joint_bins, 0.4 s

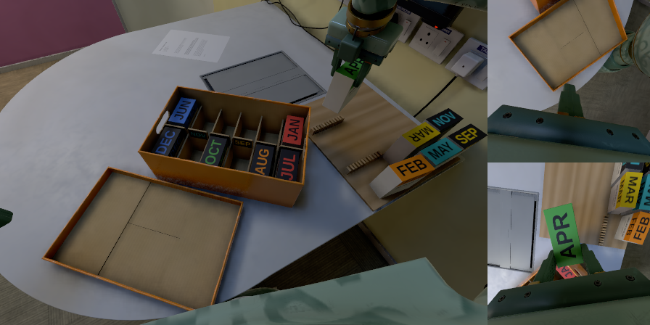R joints 112 54 -98 104 121 -115 141, 528 -319 244, 15 -21 -96, -80 -60 0, 45. L joints 98 88 -82 131 141 -106 4, 339 325 224, -8 -24 -97, -95 -27 14, 0. Torso joints 272. Base. Head -11 57. Camera 162 -14 543, 53 -11 -84, -20 -98 0

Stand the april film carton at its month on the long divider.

124 80 131 120 126 136 128 98 128 128 128 128 128 128 128 0 128 128 128 128 128 128
